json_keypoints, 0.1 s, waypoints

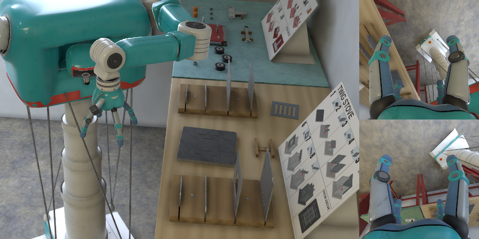R 320 -409 286, 0 0 -100, 0 100 0, 126, tips 0 -73 123, 72 0 123, 0 72 123, -72 0 123. L 416 -55 209, 0 0 -100, 0 -100 0, 126, tips 0 73 123, 73 0 123, 0 -73 123, -73 0 123. Base. Camera 1523 -495 1021, -72 43 -55, 48 88 5
{"right": {"points": [320.2, -409.4, 406.3, 319.9, -482.3, 286.2, 319.9, -336.2, 286.3], "thumb": [0.0, -72.6, 123.2], "index": [72.4, 0.0, 123.3], "middle": [0.0, 72.4, 123.3], "ring": [-72.4, 0.0, 123.3]}, "left": {"points": [416.5, -55.1, 329.3, 416.2, -128.1, 209.3, 416.1, 18.0, 209.4], "thumb": [0.0, 72.7, 123.1], "index": [72.8, 0.0, 123.1], "middle": [0.0, -72.8, 123.1], "ring": [-72.8, 0.0, 123.1]}, "base": [0.0, 0.0, 0.000]}

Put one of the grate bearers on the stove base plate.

{"right": {"points": [319.2, -409.5, 406.4, 319.1, -482.4, 286.3, 319.1, -336.3, 286.5]}, "left": {"points": [415.7, -55.7, 329.9, 415.6, -128.6, 209.8, 415.5, 17.5, 209.9]}, "base": [80.0, 0.8, -0.039]}
